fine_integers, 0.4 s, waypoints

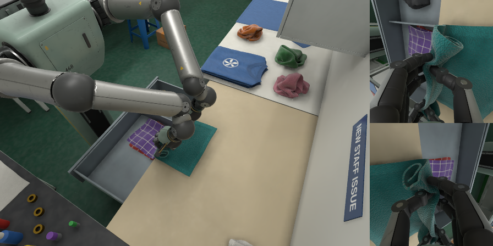R 512 -47 858, -50 3 -87, -87 -1 50, 2, tips 0 -5 142, 23 1 144, 0 15 149, -23 5 146. L 520 99 858, -49 -2 -87, 87 0 -49, 3, tips 0 6 141, 23 -6 144, 0 -15 148, -23 -9 146. Base. Camera 832 -357 1592, -32 49 -81, 87 49 -4
51227,-4746,85840,19392,-19369,-5499,249,0,-479,14185,2303,120,14368,0,1540,14852,-2303,541,14551,51981,9902,85840,-19398,-19443,5317,295,0,561,14146,2303,-628,14445,0,-1504,14758,-2303,-882,14551,0,0,0

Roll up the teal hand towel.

51249,-4824,84916,19339,-19299,-5570,0,0,1098,13312,2303,-289,14157,0,-467,14042,-2303,-332,14084,52107,10151,85002,-19358,-19470,5283,0,0,-894,13333,2303,59,14117,0,54,14108,-2303,68,14110,-4,2,-1
